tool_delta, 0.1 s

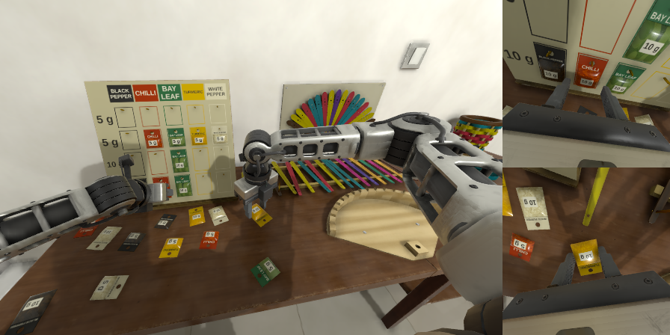R 14 364 354, 0 100 9, 78 -5 62, 44. L -289 346 401, -12 64 76, 99 0 16, 58. Base. Camera 421, 0 53 85, 100 0 0

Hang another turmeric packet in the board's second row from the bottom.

R522490484490513462497 L495498485500496500500 B500500500
